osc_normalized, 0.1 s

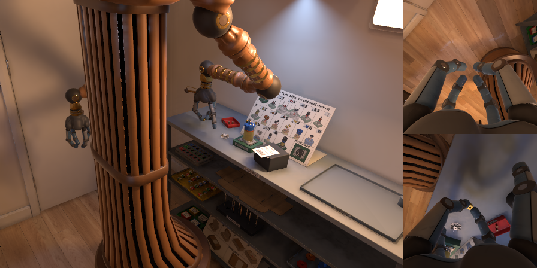R 448 168 864, 0 0 -100, 97 -22 0, 9, tips 0 -13 179, 123 0 174, 0 16 179, -119 0 176. L -115 559 701, 0 0 -100, 99 17 0, 30, tips 0 25 179, 24 0 179, 0 -25 179, -25 0 179. Base. Camera -652 -1023 1589, 60 66 -45, 76 -65 5

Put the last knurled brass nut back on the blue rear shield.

[-0.002, -0.121, 0.068, 0.000, 0.000, 0.000, 1.00, 0.000, 0.000, 0.000, 0.000, 0.000, 0.000, 0.000, 0.000, 0.000, 0.000, 0.000, 0.000, 0.000, 0.000, 0.000, 0.000, 0.000, 0.000, 0.69, 0.000, 0.000, 0.000, 0.000, 0.000, 0.000, 0.000, 0.000, 0.000, 0.000, 0.000, 0.000, 0.000, 0.000, 0.000]
